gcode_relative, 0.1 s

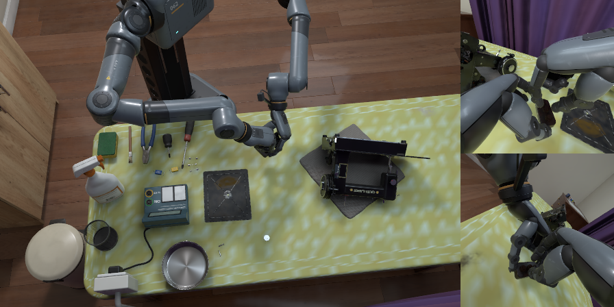R 611 -190 867, 10 5 -99, 72 68 10, 4, tips 17 32 124, 25 61 125, 6 44 75, -13 40 67. L 616 -173 836, -11 -67 -73, -99 9 7, 32, tips 18 -11 124, 26 -74 125, 6 -45 63, -14 -43 56. Camera 894 -682 1994, -28 32 -90, 77 64 -1

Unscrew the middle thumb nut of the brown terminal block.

T1 G91 G1 X0.1 Y0.3 Z-1.8 A0.0 B0.0 C0.0 S4.1
T2 G91 G1 X0.0 Y0.0 Z0.0 A0.0 B0.0 C0.0 S16.8
